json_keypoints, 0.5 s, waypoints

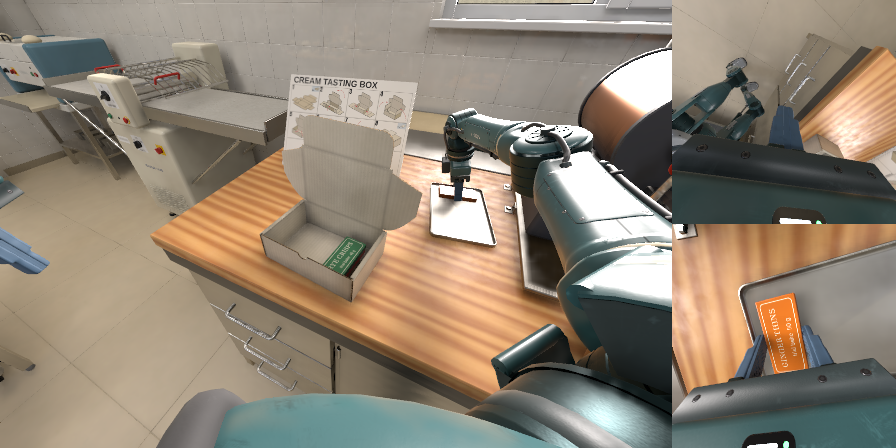R 524 -628 22, -8 -26 -96, -76 64 -12, 50. L 468 246 182, -2 -20 -98, 86 -51 9, 0. Base. Head -25 41. Camera 105 -34 440, 68 -31 -66, -42 -91 0
{"right": {"points": [533.2, -596.5, 137.1, 550.6, -650.5, 25.7, 497.8, -605.8, 17.6]}, "left": {"points": [469.7, 269.4, 300.1, 476.2, 240.8, 183.3, 459.0, 250.9, 181.6]}, "base": [0.0, 0.0, 0.000], "head": [-0.429, 0.721]}

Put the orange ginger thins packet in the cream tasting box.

{"right": {"points": [530.8, -594.0, 161.0, 545.2, -645.8, 49.4, 498.3, -606.0, 42.0]}, "left": {"points": [470.3, 268.8, 300.8, 476.7, 240.5, 184.0, 459.5, 250.6, 182.3]}, "base": [0.0, -0.1, 0.000]}
